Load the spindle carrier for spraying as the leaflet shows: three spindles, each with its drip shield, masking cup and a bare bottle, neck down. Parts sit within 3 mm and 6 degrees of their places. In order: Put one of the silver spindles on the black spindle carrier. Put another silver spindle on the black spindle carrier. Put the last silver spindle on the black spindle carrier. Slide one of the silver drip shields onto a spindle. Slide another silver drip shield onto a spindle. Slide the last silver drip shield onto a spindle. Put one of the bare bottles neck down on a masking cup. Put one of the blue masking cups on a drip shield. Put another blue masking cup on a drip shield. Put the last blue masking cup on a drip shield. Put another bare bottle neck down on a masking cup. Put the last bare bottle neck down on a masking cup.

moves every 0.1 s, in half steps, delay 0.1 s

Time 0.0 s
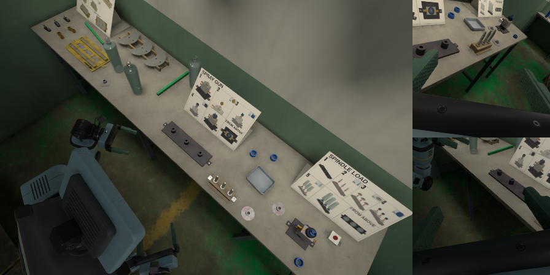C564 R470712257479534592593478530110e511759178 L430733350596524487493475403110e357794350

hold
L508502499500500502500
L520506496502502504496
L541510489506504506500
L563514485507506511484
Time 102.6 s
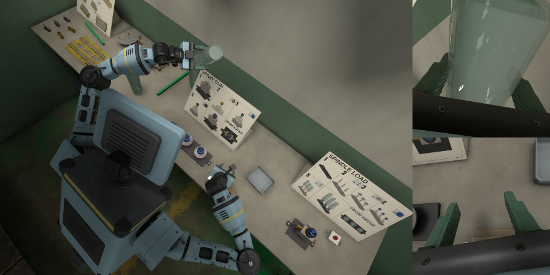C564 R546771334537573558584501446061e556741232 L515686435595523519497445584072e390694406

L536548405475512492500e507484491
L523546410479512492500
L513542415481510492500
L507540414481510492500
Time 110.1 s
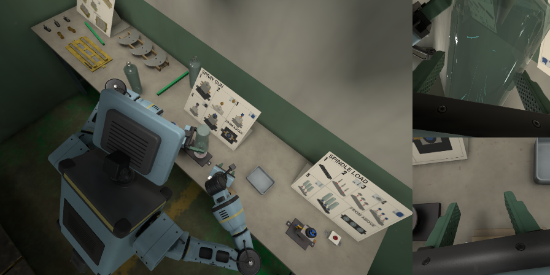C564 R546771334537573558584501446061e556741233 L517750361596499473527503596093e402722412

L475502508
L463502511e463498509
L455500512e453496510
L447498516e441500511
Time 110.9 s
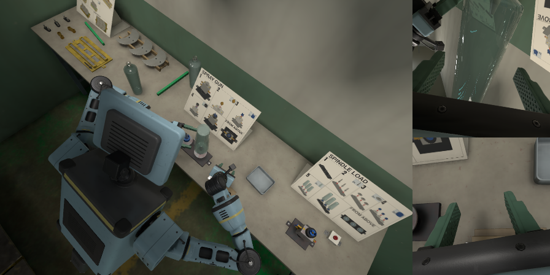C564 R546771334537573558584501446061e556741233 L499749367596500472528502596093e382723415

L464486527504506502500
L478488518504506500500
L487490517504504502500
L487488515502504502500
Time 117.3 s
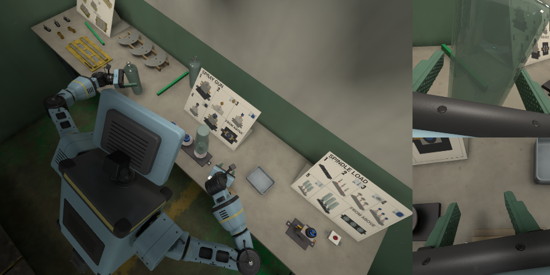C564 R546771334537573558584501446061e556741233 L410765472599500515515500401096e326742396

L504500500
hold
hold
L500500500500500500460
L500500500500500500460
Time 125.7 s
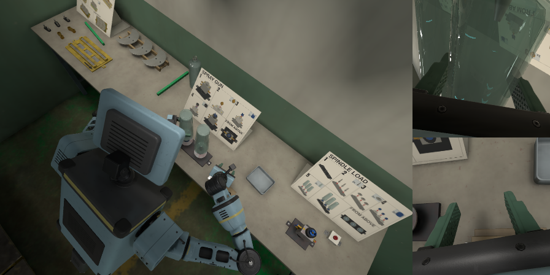C564 R546771334537573558584501446061e556741232 L496750381600500493507500600072e371775403

L500498500
hold
hold
hold
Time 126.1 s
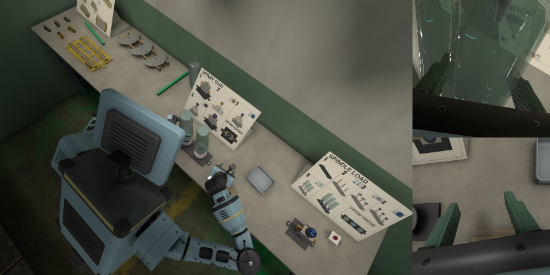C564 R546771334537573558584501446061e556741233 L496750381600500493507500600072e371775403

hold
hold
L500500500500500500522
hold
hold
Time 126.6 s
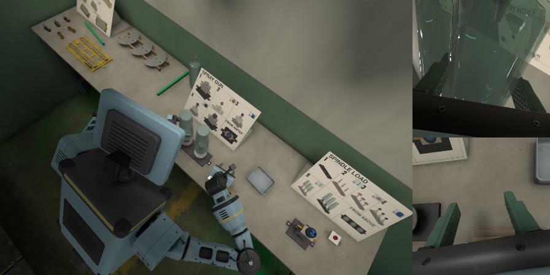C564 R546771334537573558584501446061e556741233 L496749381600500493507500600078e371775403

hold
L498502500
L492502499
L482500501
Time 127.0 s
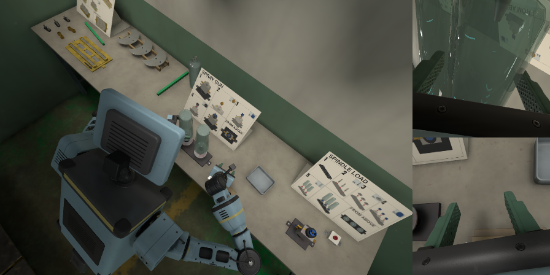C564 R546771334537573558584501446061e556741233 L496750381600500493507500600094e371775403

L468500503
L454500504
L446500504
L443500506
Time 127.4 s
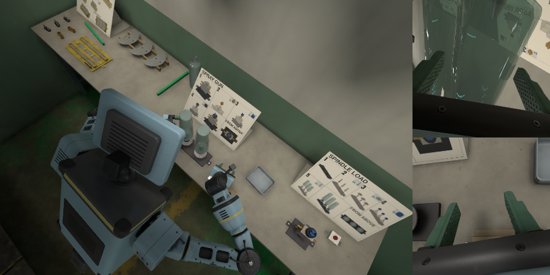C564 R546771334537573558584501446061e556741232 L489750381600500493507500600094e363774403

L441502507494500502500
L443500511486502505500
L452498522471506512500
L461496533459508517500
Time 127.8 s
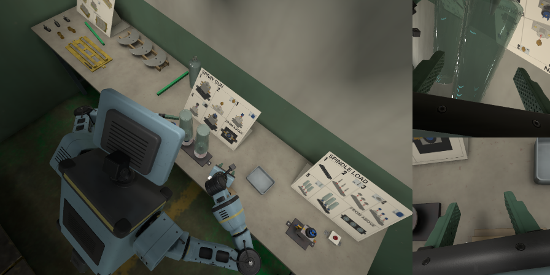C564 R546771334537573558584501446061e556741232 L476750383600501493507506600094e348767401

L479496532465504513500
L492496525473502510500
L498498520479502508500
L498496520479502508500
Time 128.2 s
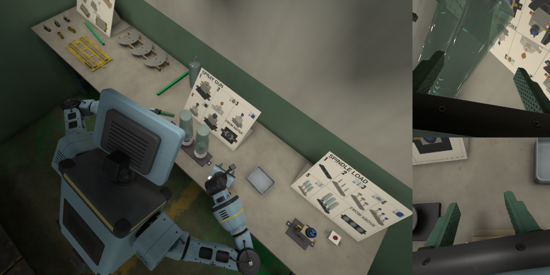C564 R546771334537573558584501446061e556741232 L471749389599508488509532594094e340752404

L500498520479502508500e499448510
L500498522479500508500
L500496528475500510504
L505494543461498517500
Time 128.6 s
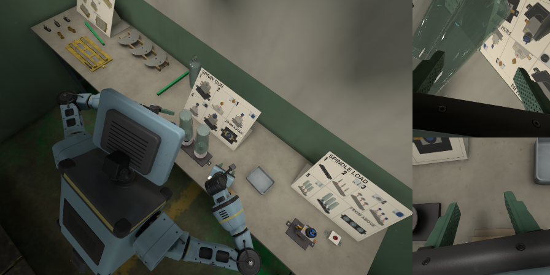C564 R546771334537573558584501446061e556741233 L471748394598512485507547588094e340742405

L511490559444496522500
L517488570436492523500
L520488578432488525505
L522488582430482524500
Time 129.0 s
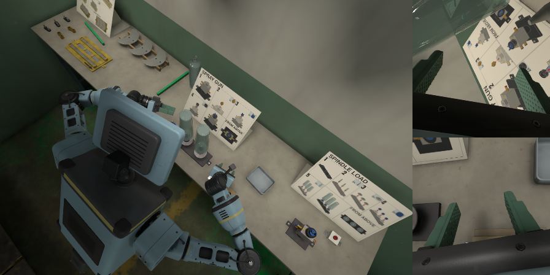C564 R546771334537573558584501446061e556741233 L473747406597520483496576564098e343743407

L522492582430476522500
L517494584430470521500
L515496585432468517505
L507500585433464513500
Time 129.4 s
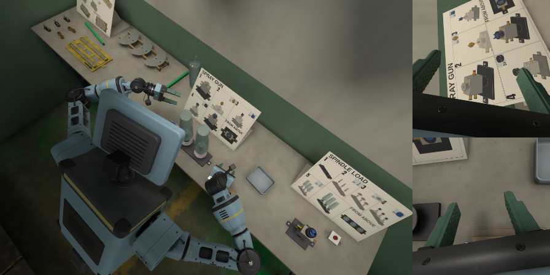C564 R546771334537573558584501446061e556741233 L477744424595527486475596513103e351741410

L499508584435460511500
L490516579435458505500
L484524573438456499500
L480532569438452495500
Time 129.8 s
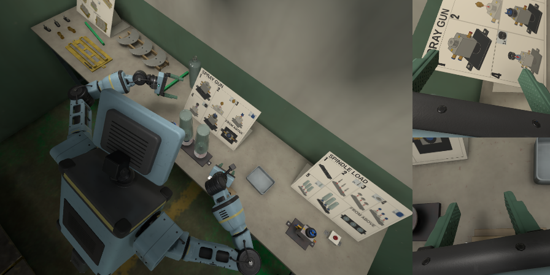C564 R546771334537573558584501446061e556741233 L477746442596529499473587458108e354738412

L481534565440452493500e488480497
L485532557451458490500
L492526548463464489500
L499526540467468489500
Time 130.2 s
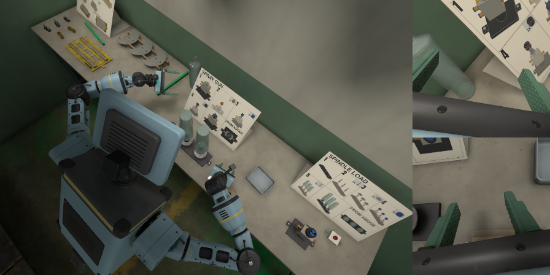C564 R546771334537573558584501446061e556740232 L473753456594527519499560420108e352735411

L503518536471470488500
L506514531477474488500
L508510527481478488500
L506510529483480491500e536450503
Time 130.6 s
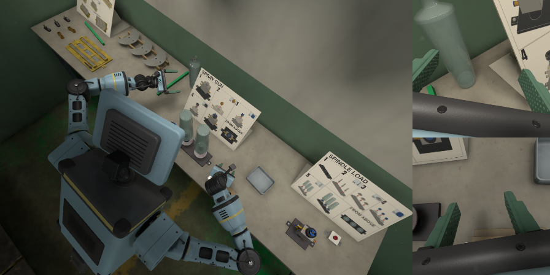C564 R546771334537573558584501446061e556740232 L474757463591524534522541411108e356726412

L504514530483480493500e532472503
L506516531481476490500e538474503
L519514542476466480500
L532516553470458474500e570498508
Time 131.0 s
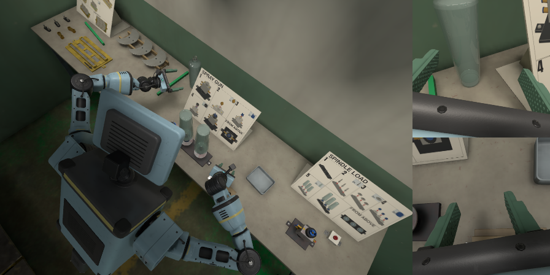C564 R546771334537573558584501446061e556741233 L475759470587522545539526412108e364718413

L538518549474464478500e565522509
L535516541483476485500e554526506
L526510528491486491500e540524505
L519504516
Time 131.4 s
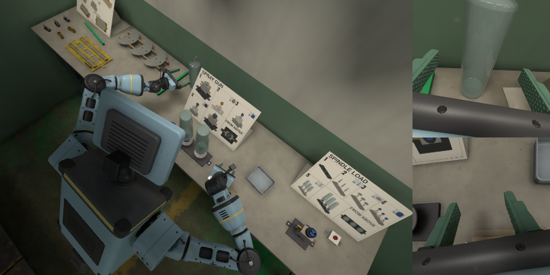C564 R546771334537573558584501446061e556741233 L482762480577518562562502422108e378720415

L509504507
hold
hold
hold
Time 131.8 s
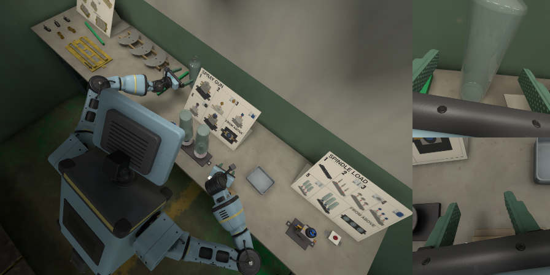C564 R546771334537573558584501446061e556741233 L485763483575518563564500423108e381722415

L506500500
L512500503
L521500510
L529502518502498498500
L536506525
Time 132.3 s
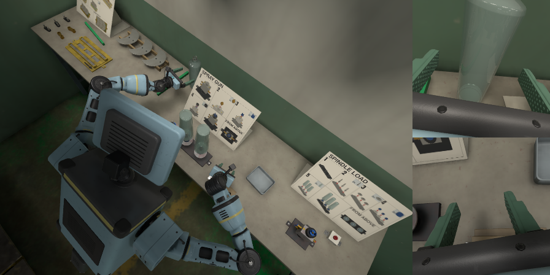C564 R546771334537573558584501446061e556741233 L487763484575518563564500423108e383723415

L538508529500500500500
L540508531
L538508531500500500491
L534508527
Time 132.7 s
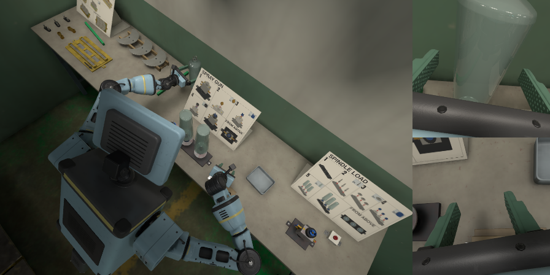C564 R546771334537573558584501446061e556741233 L495764490575517564564500424108e394729414

L524506520500500500490
L515504513
L507502507
L504502502
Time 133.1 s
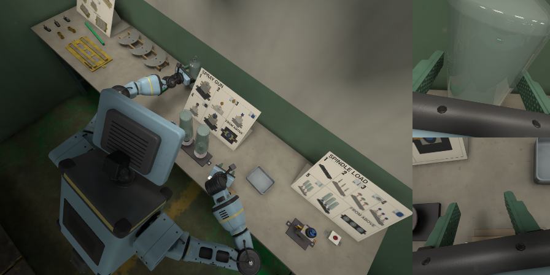C564 R546771334537573558584501446061e556741233 L501766495575517563564500423096e402736412

hold
L500500500
L500500500500500500460
L500500500500500500460
L500500500500500500460
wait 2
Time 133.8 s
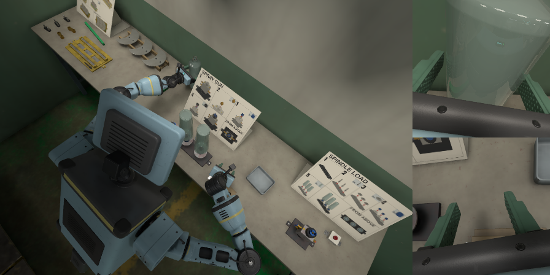C564 R546771334537573558584501446061e556741232 L501766495575517563564500423096e403737412

hold
L500500500500500500460
L500500500500500500460
L500500500500500500490
L500500500500500500490
L500500500500500500490
hold
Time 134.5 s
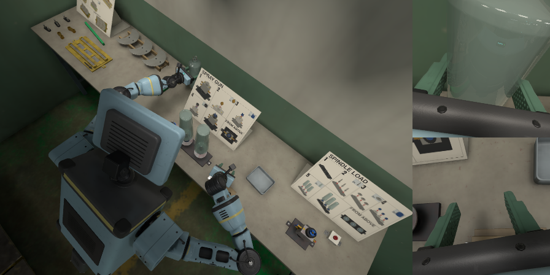C564 R546771334537573558584501446061e556741232 L501766495575517563564500424072e403737412

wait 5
L502498500
hold
hold
L502492500
L500482500500500498500
L496464496496506494500
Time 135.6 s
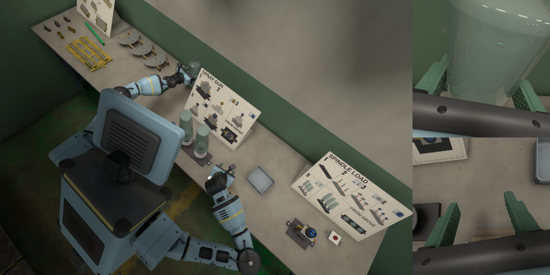C564 R546771334537573558584501446061e556741232 L502766495575518563564500423072e403737412

L491450491491514491500
L479444486483522489500
L471442482479526484500
L460442475473530482500
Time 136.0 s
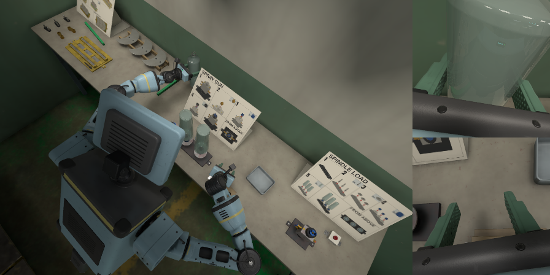C564 R546771334537573558584501446061e556741232 L500757493582518554556490418072e397737414

L445442458462538479500
L431440440450542476500
L426442426442542475500
L432448416437540481500
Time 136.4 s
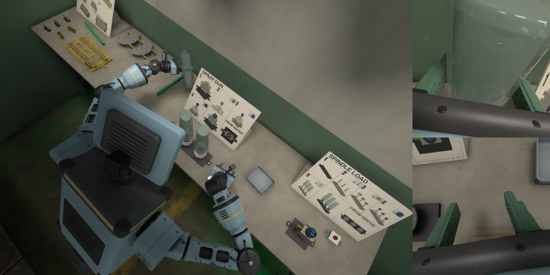C564 R546771334537573558584501446061e556741232 L488746485595516526530459414072e382740415

L445452407435536487500
L458452400430532492500
L470454395426528496500e444478494
L480456396426524502500
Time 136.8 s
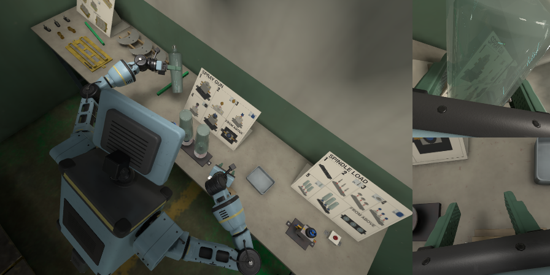C564 R546771334537573558584501446061e556741232 L476736465599509494503420440072e367738415

L488458397425520506500
L494460399425518508500
L496466401423516512500
L494470403423514514500
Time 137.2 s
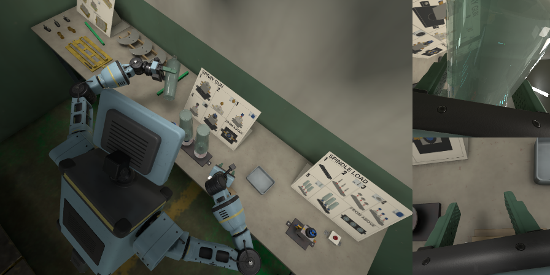C564 R546771334537573558584501446061e556741232 L473727443597502476500400492072e357734413

L492474405423512514500
L491478411424510516500
L489484415424510518500
L486490419426508516500
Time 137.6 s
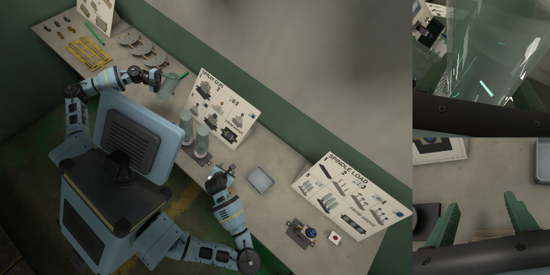C564 R546771334537573558584501446061e556741232 L472722423595495468512413549072e350732410

L488500423426506516500
L494510429426506516500e479502490
L505520436428506516500
L514526449435504513500
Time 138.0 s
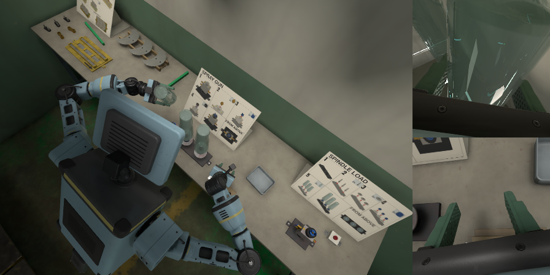C564 R546771334537573558584501446061e556741232 L470722406594488469523456587072e343732408

L521528464449504510500
L522526476463502507500
L519518485480502504500
L513510491492500501500
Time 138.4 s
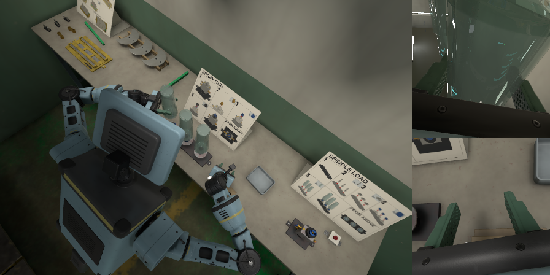C564 R546771334537573558584501446061e556740232 L474728398595483472527496596072e345738408

L506502496
hold
hold
hold
L500500500
